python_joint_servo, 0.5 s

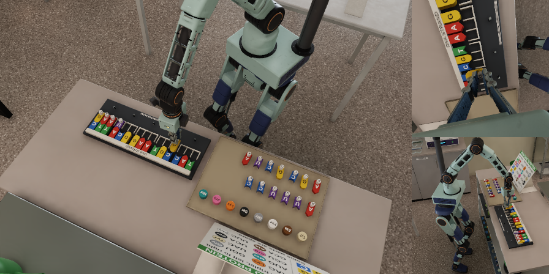R joints 5 37 10 109 -10 35 78, 498 23 106, 0 0 -100, -92 -40 0, 13. Torso joints 414. Base. Camera 857 513 1188, -36 -33 -87, -71 71 2
arm.servo_j([0.093, 0.654, 0.176, 1.894, -0.180, 0.613, 1.355])
arm.gripper.move(0.013)
torso.move(0.414)
base.move(0.000, 0.000, 0.000)

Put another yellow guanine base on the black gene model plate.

arm.servo_j([0.296, 0.741, 0.152, 1.709, -0.167, 0.705, 1.132])
arm.gripper.move(0.008)
